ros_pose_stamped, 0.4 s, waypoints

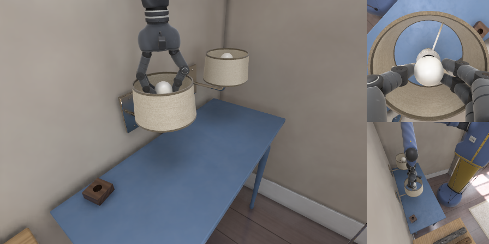R 772 -235 1090, 0 0 -100, 92 38 0, 45, tips 0 -34 176, 15 33 178, -15 33 178. Base. Camera 566 289 1323, 23 -81 -54, -97 -25 -3
pose: {position: {x: 0.7721, y: -0.2352, z: 1.0899}, orientation: {x: -0.556, y: -0.831, z: 0.000, w: 0.001}}
gripper: {position: 0.0449}
thumb: {thumb_x: 0.0000, thumb_y: -0.0342, thumb_z: 0.1762}
index: {index_x: 0.0152, index_y: 0.0330, index_z: 0.1777}
middle: {middle_x: -0.0152, middle_y: 0.0334, middle_z: 0.1778}
base: {forward: 0.0000, left: 0.0000, turn_left: 0.000}

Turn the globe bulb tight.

pose: {position: {x: 0.7730, y: -0.2345, z: 1.0896}, orientation: {x: -0.767, y: -0.642, z: 0.001, w: 0.002}}
gripper: {position: 0.0278}
thumb: {thumb_x: 0.0000, thumb_y: -0.0132, thumb_z: 0.1704}
index: {index_x: 0.0152, index_y: 0.0179, index_z: 0.1739}
middle: {middle_x: -0.0152, middle_y: 0.0173, middle_z: 0.1741}
